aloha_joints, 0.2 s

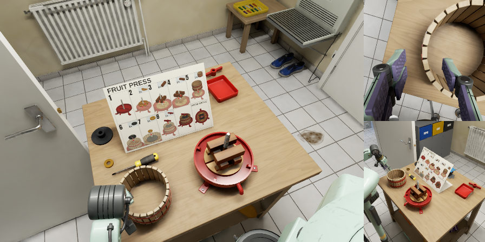R joints -84 94 60 127 -102 -96 -34, 616 114 161, 32 -6 -95, -20 -98 0, 51. Torso joints 589. Base. Camera 312 127 857, 42 -44 -80, -76 -65 -4
[-1.472, 1.645, 1.044, 2.209, -1.773, -1.667, -0.586, 0.42, 0.589, 0.000, 0.000, 0.000]

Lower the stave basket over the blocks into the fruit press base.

[-1.478, 1.636, 1.050, 2.224, -1.766, -1.664, -0.585, 0.42, 0.589, 0.000, 0.000, 0.000]
